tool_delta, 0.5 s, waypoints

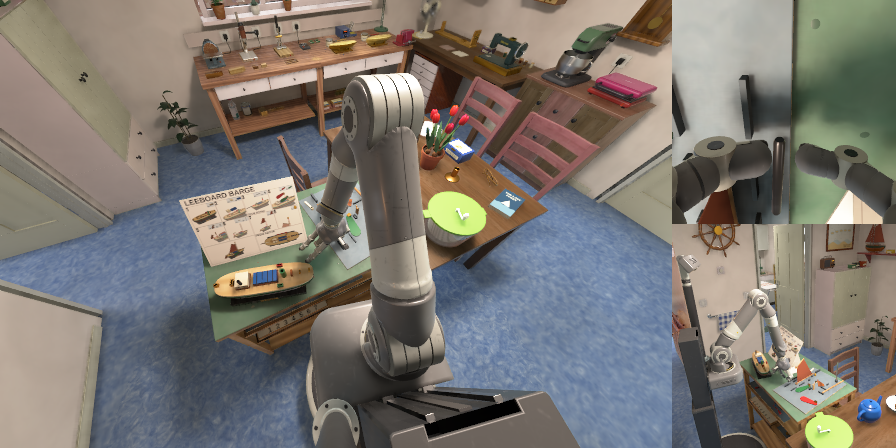R -19 822 489, -3 99 15, -87 5 -50, 16, tips 0 -21 157, 30 125 157, 0 18 160, -30 123 158. Camera 870, 0 82 58, 100 0 0

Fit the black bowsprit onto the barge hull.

R490499507501500499500t500500500i500501498m500500500r500502498
